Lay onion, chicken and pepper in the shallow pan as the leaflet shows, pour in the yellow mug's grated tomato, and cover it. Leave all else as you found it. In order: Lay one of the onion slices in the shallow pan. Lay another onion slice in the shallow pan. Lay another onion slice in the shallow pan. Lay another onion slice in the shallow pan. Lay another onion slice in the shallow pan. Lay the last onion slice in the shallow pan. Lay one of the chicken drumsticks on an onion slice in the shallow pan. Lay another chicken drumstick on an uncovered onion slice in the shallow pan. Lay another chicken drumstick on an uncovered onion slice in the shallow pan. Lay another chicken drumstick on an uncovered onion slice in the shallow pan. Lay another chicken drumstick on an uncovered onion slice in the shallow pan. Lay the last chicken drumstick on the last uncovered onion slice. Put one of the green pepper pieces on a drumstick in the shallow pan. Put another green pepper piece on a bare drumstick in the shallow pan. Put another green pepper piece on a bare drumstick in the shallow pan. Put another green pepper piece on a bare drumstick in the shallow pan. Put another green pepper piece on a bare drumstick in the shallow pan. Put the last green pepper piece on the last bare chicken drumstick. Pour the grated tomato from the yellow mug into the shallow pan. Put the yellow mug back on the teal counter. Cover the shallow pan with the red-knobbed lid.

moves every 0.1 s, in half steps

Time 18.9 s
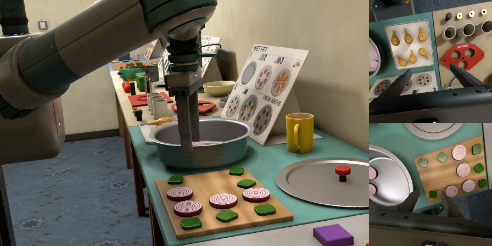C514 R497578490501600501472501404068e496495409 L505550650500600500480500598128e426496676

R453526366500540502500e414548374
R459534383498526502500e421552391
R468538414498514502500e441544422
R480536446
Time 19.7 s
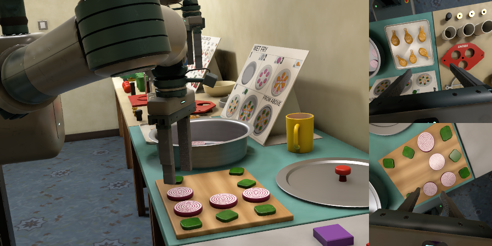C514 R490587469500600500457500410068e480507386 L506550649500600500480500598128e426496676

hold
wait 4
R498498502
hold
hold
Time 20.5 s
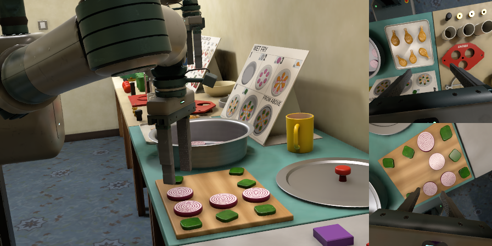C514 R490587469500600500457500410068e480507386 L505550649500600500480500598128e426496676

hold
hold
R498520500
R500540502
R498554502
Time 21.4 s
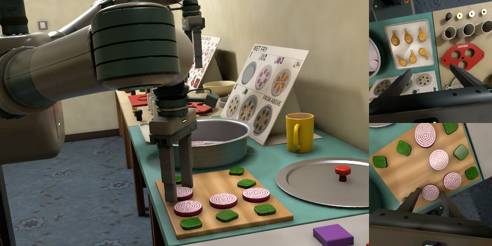C514 R490597470500600500457500410068e483512387 L505550649500600500480500598128e426496676

hold
hold
hold
R498498500500500500484
hold
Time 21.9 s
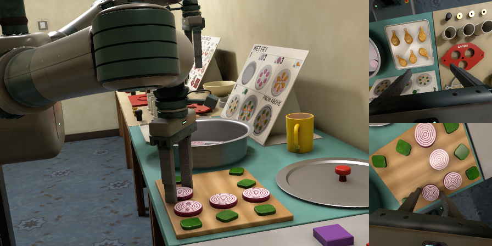C514 R490598470500600500457500410056e483512387 L505550649500600500480500598128e426496676

hold
hold
R498486500e498488500
R500464500500500500497e494476501
R506436513e500458512
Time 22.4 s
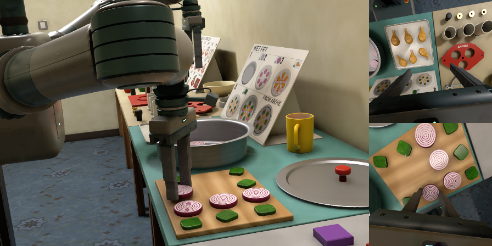C514 R490596470500600500457500410054e483511387 L506550649500600500480500598128e426496676

R517410537500498500500e515440533
R532404570
R548418600500496500500
R559444622500494500500
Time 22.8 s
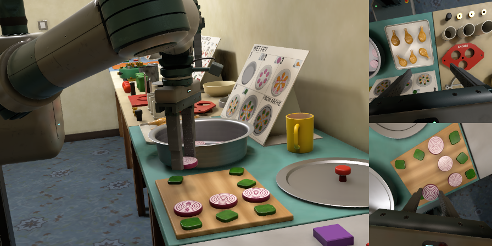C514 R495581479500600500458500409054e488500396 L505550649500600500480500598128e426496676

R563466635500492500500e583454636
R564482639500492500500e580466641
R566492639502492500500e572480642
R566500639502492498500
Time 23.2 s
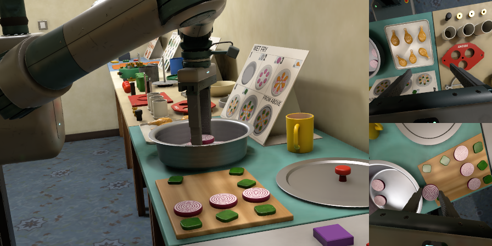C514 R506577502499600499462499407054e502493420 L506550649500600500480500598128e426496676

R568508640502492498500
R566522637502492498500
R565540633502494498500
R556564615502494498500
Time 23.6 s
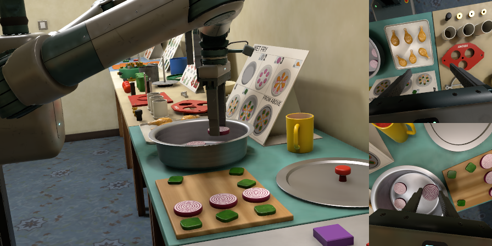C514 R517580526499600499467499406054e511495444 L505550650500600500480500598128e426496676

R544590587
R530596555e526560569
R516584527
R507560507
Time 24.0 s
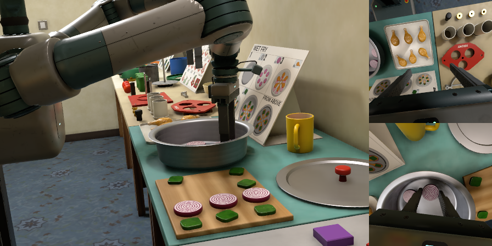C514 R523595539499600499468499405054e516504458 L506550650500600500480500598128e426496676

R500538498
R499520496
hold
R500502498500500498500
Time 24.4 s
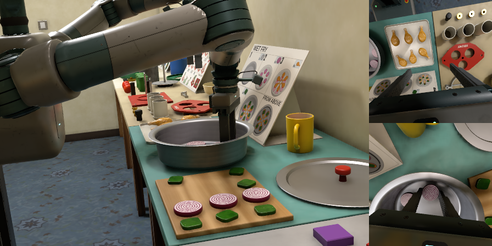C514 R524600539500600500468500405054e516507458 L505550650500600500480500598128e426496676

R498500498
hold
hold
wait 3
R499498496
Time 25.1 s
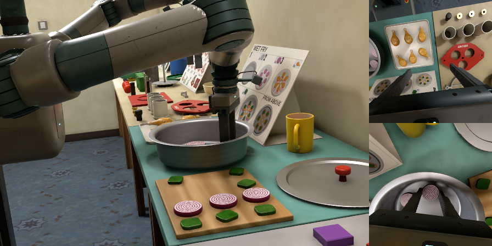C514 R524600539500600500468500405054e516507458 L505550650500600500480500598128e426496676

hold
hold
hold
hold
R498498498500500500515
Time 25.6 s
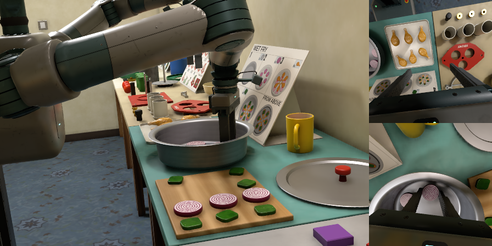C514 R524600539500600500468500405054e516507458 L505550650500600500480500598128e426496676

hold
hold
hold
R498488498
R498466498
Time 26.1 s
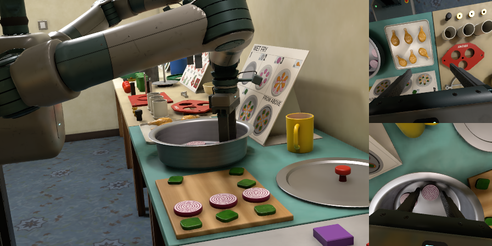C514 R524600539500600500468500405069e516507458 L505550650500600500480500598128e426496676

R499434492500496500500
R501400482500490500500
R501390454500474500500
R504400418500456500500
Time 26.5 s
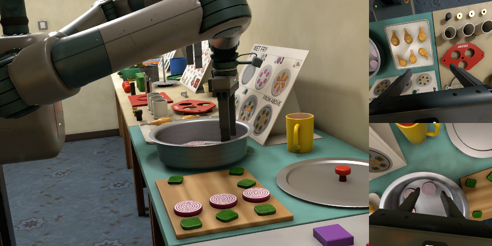C514 R524586536500600500474500404069e514500453 L505550650500600500480500598128e426496676

R507430384500438500500
R509462360500424502500e469504368
R508484350500416502500e464520363
R509496346500414500500e458530364
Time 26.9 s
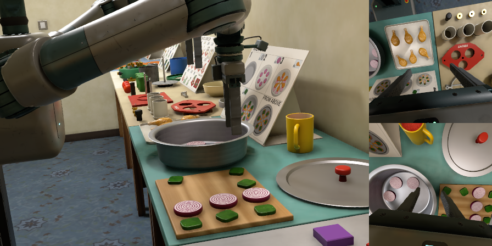C514 R526577518500600500508500400069e509498432 L505550649500600500480500598128e426496676

R509500346500412500500e451536367
R509500346498412500500e444536372
R507504345498414500500e437538377
R507508345498420500500e432542385
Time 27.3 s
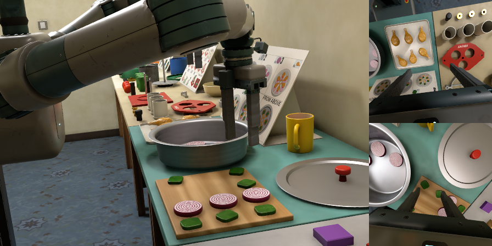C514 R528577489500600501561500421069e499504408 L505550649500600500480500598128e426496676

R508518354498434500500e433546395
R508530366498452500500e436542412
R506538394498472502500
R503540428
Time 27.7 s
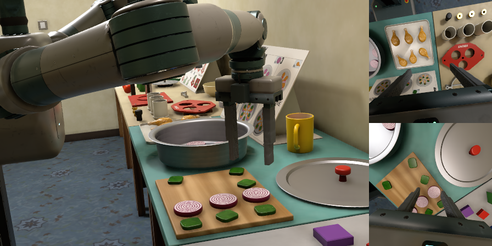C514 R530582466500600500583500444069e488512391 L505550649500600500480500598128e426496676

R502534460
R501524482
R499514494500500498500
hold
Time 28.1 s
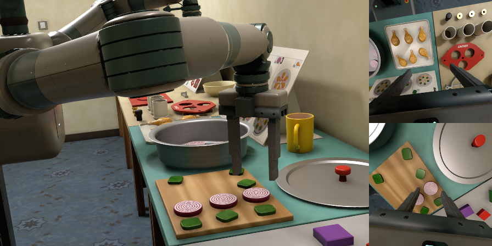C514 R530587461500600500584500446069e485515388 L506550649500600500480500598128e426496676

hold
hold
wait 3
R498498502
hold
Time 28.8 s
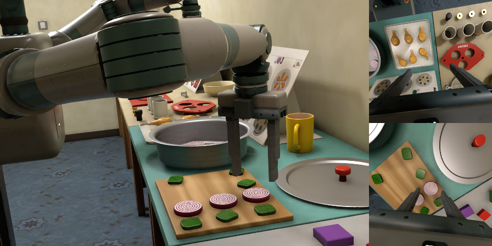C514 R530587461500600500584500446069e485515388 L505550649500600500480500598128e426496676

hold
hold
hold
R500520500
R502540500
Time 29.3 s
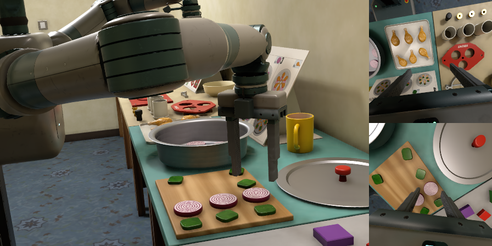C514 R530588461500600500584500446069e485515388 L505550649500600500480500598128e426496676

R500554500
R500550500
R498538500
R498524500
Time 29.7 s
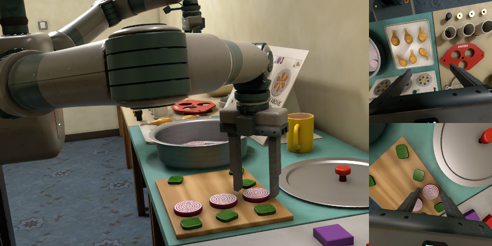C514 R530596461500600500584500446069e487519389 L506550649500600500480500598128e426496676

R498510500500500500500
hold
hold
R498498500500500500483
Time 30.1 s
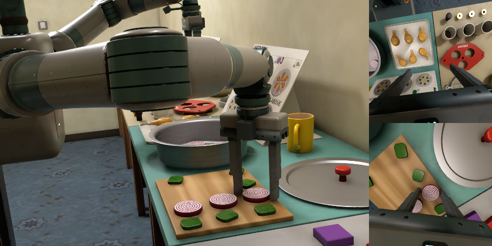C514 R530598461500600500584500446069e487520389 L505550649500600500480500598128e426496676

hold
hold
hold
R498494500
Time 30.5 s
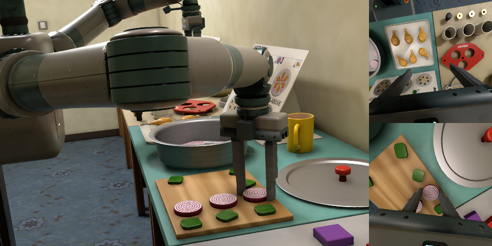C514 R530598461500600500584500446055e487520389 L505550649500600500480500598128e426496676

R498478500500500500497
R497454504500498500500
R491424523500496500500e508462515
R482406550500490500500
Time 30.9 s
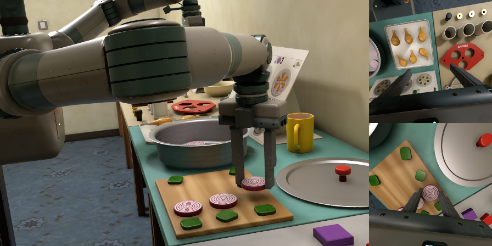C514 R530590463500600500585500447054e487517389 L506550649500600500480500598128e426496676

R471408585500478500500
R463428612500466500500
R458452631500456500500e564458588
R453472639500450500500e568460603
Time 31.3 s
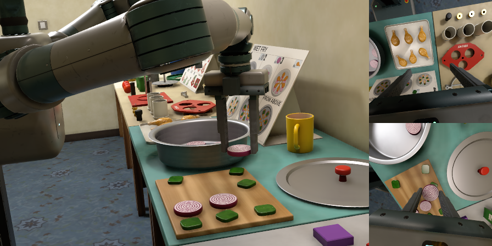C514 R524578482500600500594500465054e494509399 L505550649500600500480500598128e426496676

R452486643500448500500
R450494644500448500500
R450498644502446500500
R453504641502448502500
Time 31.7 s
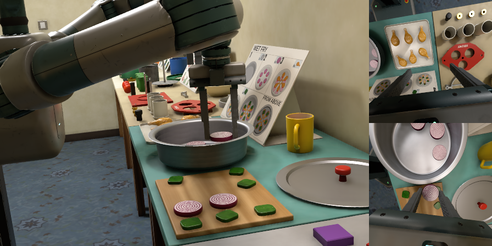C514 R516577506500600499600500495054e505504420 L505550649500600500480500598128e426496676

R456526629502452502500e552508627
R461554613502460500500e545524616
R472586579502470500500e536544584
R483602546502482500500e528562555
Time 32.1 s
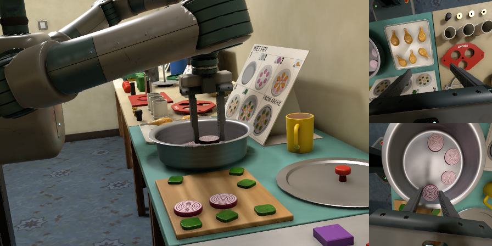C514 R510587525500600499598500518054e513506440 L505550650500600500480500598128e426496676

R493594517e519558525
R497570504
R498542498502500498500
R498524498
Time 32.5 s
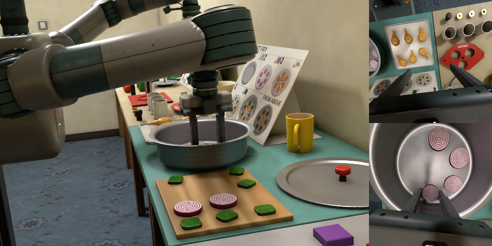C514 R509599526500600500598500520054e516514443 L506550649500600500480500598128e426496676

hold
R498504498
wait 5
R499498496
hold
